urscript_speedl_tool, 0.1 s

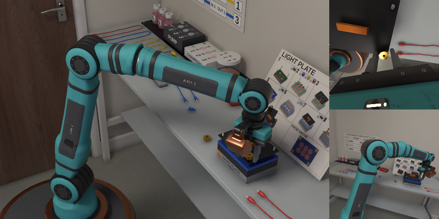R 251 998 1213, -1 100 0, 78 1 -63, 34. Base. Camera 1110, -1 56 83, 100 2 0

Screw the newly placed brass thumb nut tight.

speedl(in_tool([0.000, 0.000, 0.000, 0.03, -0.03, -2.04]), a=5)
rq_move(177)
set_base([0.000, 0.000, 0.00])
